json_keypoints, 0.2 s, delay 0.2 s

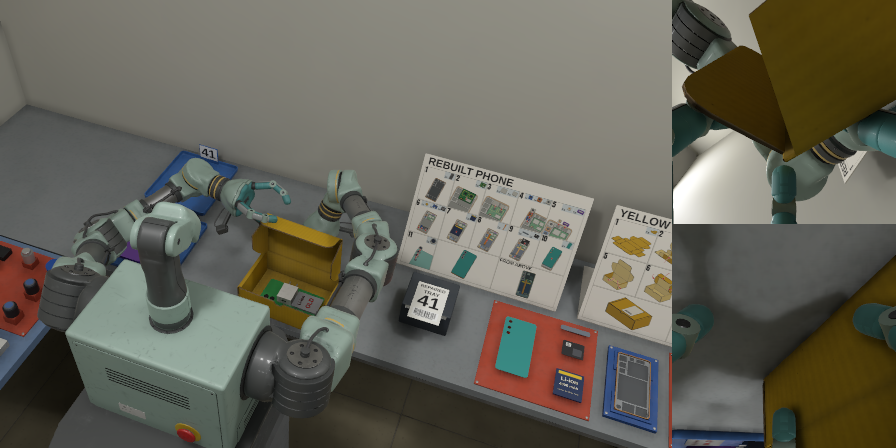R 579 -20 846, -25 27 -93, -97 0 26, 97, tips 0 -57 147, 49 28 147, -49 28 147. L 546 39 1010, -12 -99 -4, 12 3 -99, 57, tips 0 38 146, 31 -19 146, -31 -18 146. Base. Camera -528 -425 2151, 68 20 -71, 34 -94 6
{"right": {"points": [609.7, -53.2, 957.5, 636.0, -20.0, 830.8, 522.7, -20.3, 861.6], "thumb": [0.0, -57.0, 146.7], "index": [49.3, 27.8, 146.8], "middle": [-48.9, 28.2, 146.9]}, "left": {"points": [560.6, 157.9, 1015.4, 550.7, 40.1, 972.0, 541.2, 37.8, 1048.1], "thumb": [0.0, 37.7, 145.9], "index": [30.8, -18.7, 145.5], "middle": [-30.5, -17.6, 145.5]}, "base": [0.0, 0.0, 0.000]}

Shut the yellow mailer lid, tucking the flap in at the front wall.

{"right": {"points": [609.8, -53.2, 957.5, 636.3, -20.1, 830.7, 522.7, -20.3, 861.6], "thumb": [0.0, -57.2, 146.7], "index": [49.7, 28.0, 146.7], "middle": [-49.2, 28.5, 146.9]}, "left": {"points": [529.2, 150.0, 1032.2, 525.6, 41.8, 968.5, 483.7, 33.0, 1029.0], "thumb": [0.0, 35.0, 146.4], "index": [28.9, -16.5, 146.2], "middle": [-28.7, -16.4, 146.3]}, "base": [0.1, 0.1, 0.000]}
